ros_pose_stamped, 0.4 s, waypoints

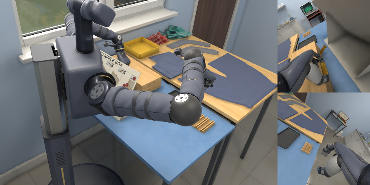R 508 -196 369, 0 0 -100, 97 24 0, 44, tips 15 18 125, 24 76 125, 6 76 125, -10 40 66, -21 39 60. L 363 435 87, -19 -8 -98, -36 93 -1, 28, tips 14 -17 124, 15 -76 126, 6 -45 63, -10 -43 56, -22 -42 51. Base. Camera -154 -977 1061, 34 72 -60, 92 -38 7
right_pose: {position: {x: 0.5080, y: -0.1958, z: 0.3694}, orientation: {x: -0.615, y: -0.789, z: 0.000, w: 0.003}}
right_gripper: {position: 0.0436}
right_thumb: {thumb_x: 0.0150, thumb_y: 0.0175, thumb_z: 0.1246}
right_index: {index_x: 0.0239, index_y: 0.0758, index_z: 0.1254}
right_middle: {middle_x: 0.0065, middle_y: 0.0763, middle_z: 0.1251}
right_ring: {ring_x: -0.0097, ring_y: 0.0402, ring_z: 0.0663}
right_little: {little_x: -0.0215, little_y: 0.0387, little_z: 0.0599}
left_pose: {position: {x: 0.3626, y: 0.4349, z: 0.0866}, orientation: {x: 0.179, y: -0.978, z: 0.022, w: 0.101}}
left_gripper: {position: 0.0285}
left_thumb: {thumb_x: 0.0145, thumb_y: -0.0173, thumb_z: 0.1239}
left_index: {index_x: 0.0152, index_y: -0.0765, index_z: 0.1255}
left_middle: {middle_x: 0.0064, middle_y: -0.0451, middle_z: 0.0629}
left_ring: {ring_x: -0.0100, ring_y: -0.0430, ring_z: 0.0556}
left_little: {little_x: -0.0218, little_y: -0.0415, little_z: 0.0510}
base: {forward: 0.0000, left: 0.0000, turn_left: 0.000}

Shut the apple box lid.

right_pose: {position: {x: 0.5079, y: -0.1958, z: 0.3696}, orientation: {x: -0.615, y: -0.789, z: 0.000, w: 0.003}}
right_gripper: {position: 0.0432}
right_thumb: {thumb_x: 0.0151, thumb_y: 0.0171, thumb_z: 0.1248}
right_index: {index_x: 0.0239, index_y: 0.0763, index_z: 0.1246}
right_middle: {middle_x: 0.0064, middle_y: 0.0763, middle_z: 0.1249}
right_ring: {ring_x: -0.0097, ring_y: 0.0402, ring_z: 0.0664}
right_little: {little_x: -0.0214, little_y: 0.0391, little_z: 0.0593}
left_pose: {position: {x: 0.3616, y: 0.4352, z: 0.0864}, orientation: {x: 0.179, y: -0.978, z: 0.022, w: 0.102}}
left_gripper: {position: 0.0330}
left_thumb: {thumb_x: 0.0145, thumb_y: -0.0138, thumb_z: 0.1242}
left_index: {index_x: 0.0149, index_y: -0.0801, index_z: 0.1257}
left_middle: {middle_x: 0.0064, middle_y: -0.0443, middle_z: 0.0626}
left_ring: {ring_x: -0.0101, ring_y: -0.0432, ring_z: 0.0552}
left_little: {little_x: -0.0212, little_y: -0.0407, little_z: 0.0518}
